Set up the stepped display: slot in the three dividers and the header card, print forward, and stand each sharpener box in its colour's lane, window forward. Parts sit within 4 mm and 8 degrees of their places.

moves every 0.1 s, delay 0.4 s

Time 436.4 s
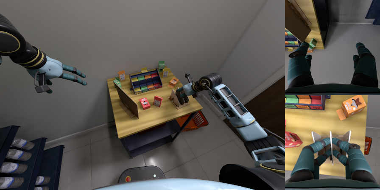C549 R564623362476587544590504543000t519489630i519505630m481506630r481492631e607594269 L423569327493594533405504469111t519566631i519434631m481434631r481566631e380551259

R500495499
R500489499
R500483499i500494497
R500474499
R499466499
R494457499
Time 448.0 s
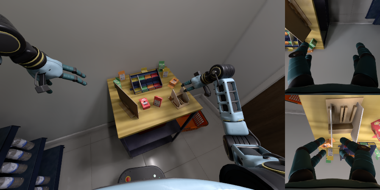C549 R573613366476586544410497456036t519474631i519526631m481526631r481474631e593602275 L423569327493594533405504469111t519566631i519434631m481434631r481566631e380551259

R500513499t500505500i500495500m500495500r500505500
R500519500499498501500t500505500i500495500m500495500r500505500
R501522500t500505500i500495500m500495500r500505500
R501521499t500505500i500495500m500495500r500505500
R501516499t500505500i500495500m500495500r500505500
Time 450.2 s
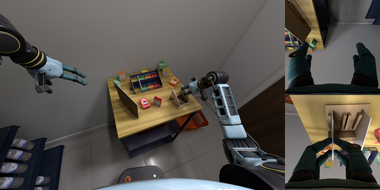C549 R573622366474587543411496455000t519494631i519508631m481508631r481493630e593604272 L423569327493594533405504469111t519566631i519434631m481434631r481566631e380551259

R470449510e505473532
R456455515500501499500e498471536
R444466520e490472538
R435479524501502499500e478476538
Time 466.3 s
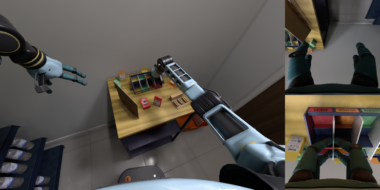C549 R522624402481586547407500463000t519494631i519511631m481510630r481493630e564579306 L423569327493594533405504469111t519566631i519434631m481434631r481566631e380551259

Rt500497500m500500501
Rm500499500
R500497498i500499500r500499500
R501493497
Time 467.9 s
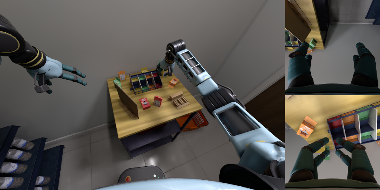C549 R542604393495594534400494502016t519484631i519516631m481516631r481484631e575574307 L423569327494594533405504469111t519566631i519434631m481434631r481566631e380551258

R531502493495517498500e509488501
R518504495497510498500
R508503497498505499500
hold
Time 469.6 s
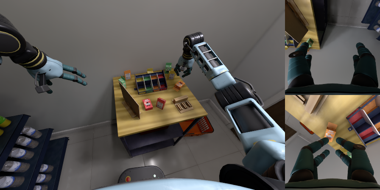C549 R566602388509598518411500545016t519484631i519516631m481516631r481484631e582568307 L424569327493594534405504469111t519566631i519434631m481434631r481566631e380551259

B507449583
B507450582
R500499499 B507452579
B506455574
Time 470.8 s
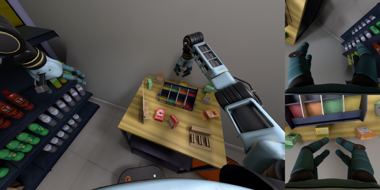C549 R565602388509598518411500545016t519484631i519516631m481516631r481484631e581567307 L423569327493594534405504469111t519566631i519434631m481434631r481566631e379551258

hold
hold
hold
hold
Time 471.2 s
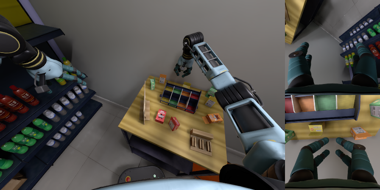C549 R566602388509598518411500545016t519484631i519516631m481516631r481484631e582568307 L423569327493594533405504469111t519566631i519434631m481434631r481566631e379551258

hold
hold
R501500498t500499500i500501500m500501500r500499500
R505501497t500487500i500513500m500513500r500487500
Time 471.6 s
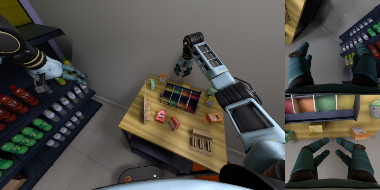C549 R566602388509598518411500545016t519484631i519516631m481516631r481484631e582568307 L423569327493594533405504469111t519566631i519434631m481434631r481566631e380551258

R511504495t500475500i500524500m500525500r500475500
R520509491t500477500i500523500m500524500r500476500
R528515487
R531518486
R531519486
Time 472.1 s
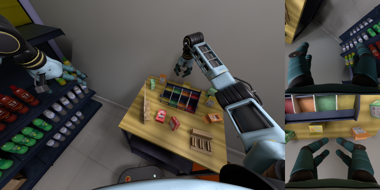C549 R566602388509598518411500545023t519480631i519519631m481519631r481481631e583568306 L423569327493594533405504469111t519566631i519434631m481434631r481566631e380551258

R524517488
R516513492
R508507495
hold
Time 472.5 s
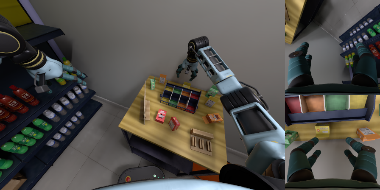C549 R574606385509598518411500545067t519458631i519541631m481541631r481459631e589571303 L423569327494594533405504469111t519566631i519434631m481434631r481566631e380551258

R501500498
hold
hold
R500504499t500504500i500496500m500495500r500505500
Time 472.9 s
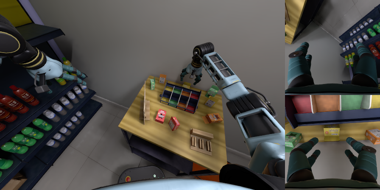C549 R580612382509598518410500545068t519458631i519542631m481542631r481458631e594573299 L423569327493594533405504469111t519566631i519434631m481434631r481566631e380551258

R500509499
R500518500t500504500i500496500
R501525500i500496500m500497500r500504500
R501528500t500506499i500490499m500491499r500509499
R501526499t500502500i500497500m500496500r500504500
R500520498t500499500i500502500m500501500r500498500
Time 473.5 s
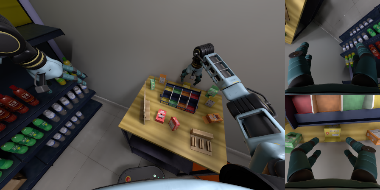C549 R580613382509598518411500545062t519461631i519539631m481539631r481461631e594574299 L423569327493594533405504469111t519566631i519434631m481434631r481566631e380551258

R500513499t500498500
hold
hold
hold
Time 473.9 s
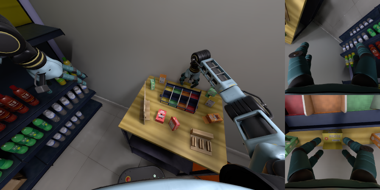C549 R580621382509598518411500545052t519465631i519533631m481533631r481467631e593576298 L423569327493594533405504469111t519566631i519434631m481434631r481566631e380551258

hold
Rt500508500i500495500m500507500r500494500
Rt500507501
Rt500507501m500505500
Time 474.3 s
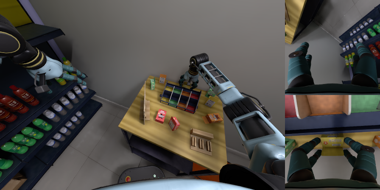C549 R580625383509598518411500545058t519463631i519537631m481536631r481463631e593578298 L423569327493594533405504469111t519566631i519434631m481434631r481566631e380551258

Rt500507500i500496500
Rt500508500
Ri500496501
Ri500495500
Ri500494500
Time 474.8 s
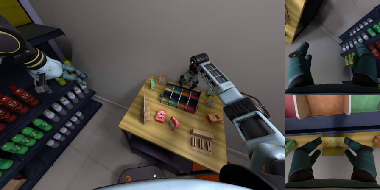C549 R580625383509598518411500545047t519470632i519533631m481542631r481458631e593578298 L423569327493594533405504469111t519566631i519434631m481434631r481566631e380551258

Rt500504499
Ri500493500
hold
hold
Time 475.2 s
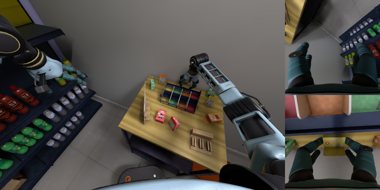C549 R580625383509598518410500545045t519473632i519534632m481542631r481458631e593578298 L423569327493594533405504469111t519566631i519434631m481434631r481566631e380551259

R500498498
R500494498
R500486499
R500476499
R500463499
R499453497
R497447493
R494447487
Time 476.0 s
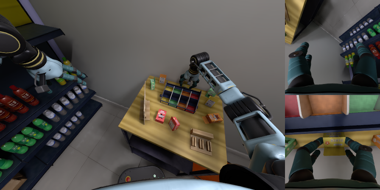C549 R580621382509598518410500545045t519473632i519534633m481542631r481458631e593576298 L423569327493594533405504469111t519566631i519434631m481434631r481566631e380551258

R488454475500498500500
R483465463500494500500
R478482449500489500500e526504479
R474499439499484500500e531507471
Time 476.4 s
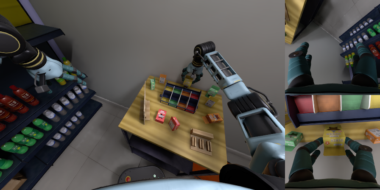C549 R580608381509598519410500545045t519473632i519534633m481542631r481458631e594573299 L423569327493594533405504469111t519566631i519434631m481434631r481566631e380551258

R473515433498479501500e533509465
R472526431498476501500e532509461
R474535432498474501500
R476540435498474501500
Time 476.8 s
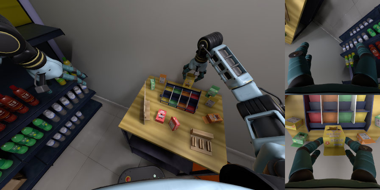C549 R573597367508598521407500536045t519473632i519534633m481542631r481458631e603572293 L423569327493594533405504469111t519566631i519434631m481434631r481566631e380551258

R480542442499477501500
R483539452499480501500
R488532465499486501500
R492523477499491500500
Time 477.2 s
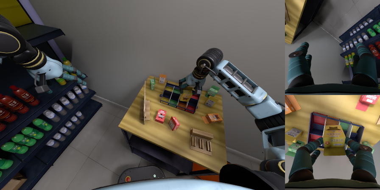C549 R565607346503598522400501509045t519473632i519534633m481542631r481458631e613574280 L423569327493594533405504469111t519566631i519434631m481434631r481566631e380551259

R496513488
hold
R500502498
hold
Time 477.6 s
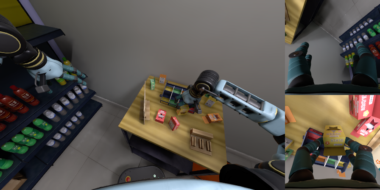C549 R560618333498598521400500491045t519473632i519534633m481542631r481458631e618574272 L423569327493594533405504469111t519566631i519434631m481434631r481566631e380551259

hold
hold
R501501499500500501500
R502503500
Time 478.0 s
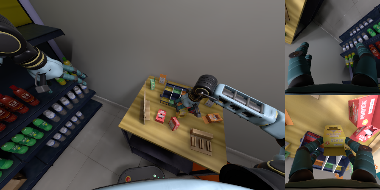C549 R559620332498598521401500489045t519473632i519534633m481542631r481458631e619574271 L423569327493594533405504469111t519566631i519434631m481434631r481566631e380551259

R503507500500499502500
R503509501
R503510500
R502509500500500501500
R501507499
hold
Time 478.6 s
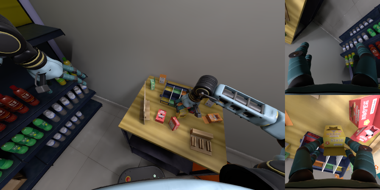C549 R560621332497598521401499489045t519473632i519534633m481542631r481458631e619573270 L423569327493594533405504469111t519566631i519434631m481434631r481566631e380551259

R500502499
hold
hold
hold
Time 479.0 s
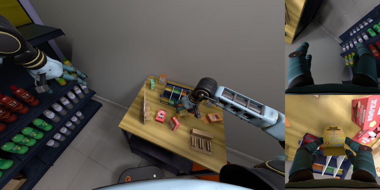C549 R561624333496598520401498488045t519473632i519534633m481542631r481458631e619573269 L423569327493594533405504469111t519566631i519434631m481434631r481566631e380551259

Rt500491500i500507500
Rt500489501
Rt500489501i500507500
Rt500492499i500503499
hold
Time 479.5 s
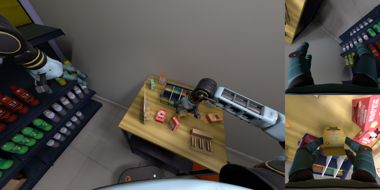C549 R561625333496598520401498488046t519473632i519535633m481542631r481458631e619574269 L423569327493594533405504469111t519566631i519434631m481434631r481566631e380551259

Rt500498498
Rt500500499i500499499
hold
Rt500501500
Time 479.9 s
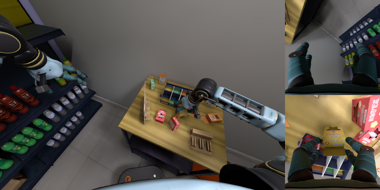C549 R561625333496598520401498488064t519461633i519541632m481542631r481458631e619574269 L423569327493594533405504469111t519566631i519434631m481434631r481566631e380551259

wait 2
R500498498t500502500i500497500m500497500r500504500
R499494498t500503500i500496500m500496500r500505500
R499488497500499500500t500502500i500497500m500497500r500503500
R497480496500497500500t500499500i500501500
R495473494500493499500t500499500
R492469494499487497500
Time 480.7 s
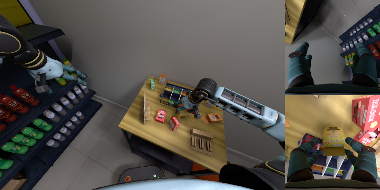C549 R561624332496598520401498488061t519461631i519538631m481541631r481460631e619573269 L423569327493594533405504469111t519566631i519434631m481434631r481566631e380551259

R489469495499479495500
R485471497499472494500
R482475498499466493500
R479479500499463493500
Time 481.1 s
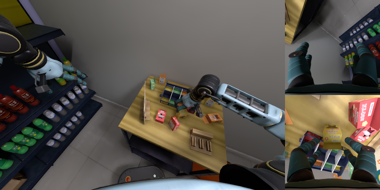C549 R560618331495598520401498484061t519461631i519538631m481539631r481461631e620572270 L423569327493594533405504469111t519566631i519434631m481434631r481566631e380551259

R477482501499462492500
R475483502499462493500e481500529
R475485503498462493500e482493529
R474486503498462493500e484486529
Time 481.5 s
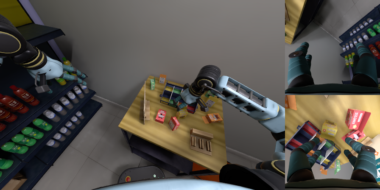C549 R554608330496598517414505449062t519461631i519539631m481539631r481461631e616573277 L423569327493594533405504469111t519566631i519434631m481434631r481566631e380551259

R474487503498461494500e484482527
R474487503499461494500e483481526
R474487504499461495500e483480524
R474488504498462495500e481481524
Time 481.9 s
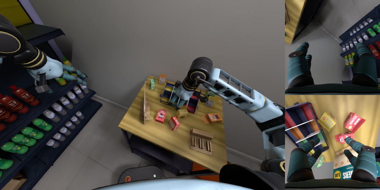C549 R547604331497599514440510421062t519461631i519539631m481539631r481461631e611573284 L423569327493594533405504469111t519566631i519434631m481434631r481566631e380551259

R474489505498462495500e480479523
R474489505498462495500e477483522
R473489505498461496500e478481520
R473490505498461496500e476482519
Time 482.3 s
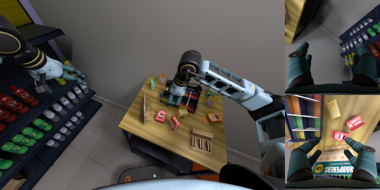C549 R537599333499599511486511402062t519461631i519539631m481539631r481461631e604566295 L423569327493594533405504469111t519566631i519434631m481434631r481566631e380551259

R473490505498461497500e477483517
R473490506498461497500e476482516
R473491505497461497500e474484515
R474491506498461497500e473485514
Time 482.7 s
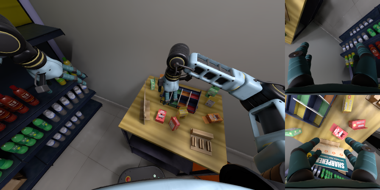C549 R528596335500600508530507405062t519461631i519539631m481539631r481461631e597559302 L423569327493594533405504469111t519566631i519434631m481434631r481566631e380551259

R474492506497461498500
R473493506498461498500
R473495506497461499500
R474497506497462499500
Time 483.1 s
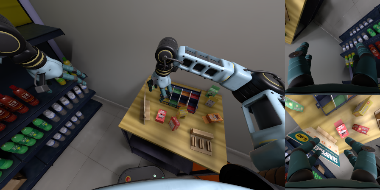C549 R519593337501600505568503427062t519461631i519539631m481539631r481461631e588554307 L423569327493594533405504469111t519566631i519434631m481434631r481566631e380551259

R477500505497465499500
R481502504498470499500
R487503503499477500500
R492504502500484500500
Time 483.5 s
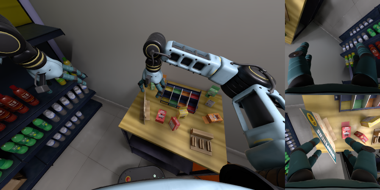C549 R510591339502600501593499463062t519461631i519539631m481539631r481461631e579552310 L423569327493594533405504469111t519566631i519434631m481434631r481566631e380551259

R496503500500491501500
hold
R501500499
R502499499500500500500
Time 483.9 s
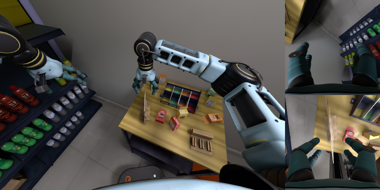C549 R505592340503600500600497492062t519461631i519539631m481539631r481461631e573552312 L423569327493594533405504469111t519566631i519434631m481434631r481566631e380551259

hold
hold
R501503499t500505500i500495500m500495500r500505500
R501507499
R502515499t500505500i500495500m500495500r500505500
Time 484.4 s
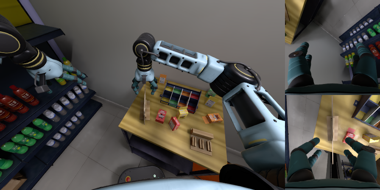C549 R504593340502600500600497496062t519461631i519539631m481539631r481461631e572552312 L423569327493594533405504469111t519566631i519434631m481434631r481566631e380551258

R502520500t500505500i500495500m500495500r500505500
R502522500t500505500i500495500m500495500r500505500
R502521499t500505500i500495500m500495500r500505500
R502516499t500505500i500495500m500495500r500505500
R501511498t500505500i500495500m500495500r500505500
